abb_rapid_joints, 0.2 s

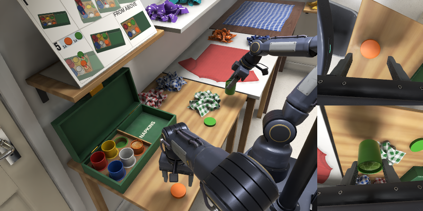R joints -8 -21 -42 117 -11 49 -47, 311 -427 120, 46 9 -88, -20 98 0, 49. L joints 7 8 33 123 -26 62 -34, 317 141 72, 0 0 -100, 97 26 0, 75. Torso joints 330. Base. Camera 94 556 802, 42 -65 -64, -87 -49 -8
T_ROB_R: MoveAbsJ [-8.0,-20.8,-41.8,116.5,-11.3,49.2,-46.7], vmax, fine, tool0;
T_ROB_R: g_MoveTo 49.0;
T_ROB_L: MoveAbsJ [6.6,8.4,32.9,123.1,-25.8,61.8,-33.7], vmax, fine, tool0;
T_ROB_L: g_MoveTo 74.6;
Set_torso [329.9];
Set_base [0.0,0.0,0.0];

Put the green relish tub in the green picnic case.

T_ROB_R: MoveAbsJ [-10.2,-18.7,-37.4,116.7,-10.5,49.3,-44.3], vmax, fine, tool0;
T_ROB_R: g_MoveTo 46.3;
T_ROB_L: MoveAbsJ [6.6,8.3,32.9,123.1,-25.8,61.7,-33.8], vmax, fine, tool0;
Set_base [-0.2,-0.1,0.0];
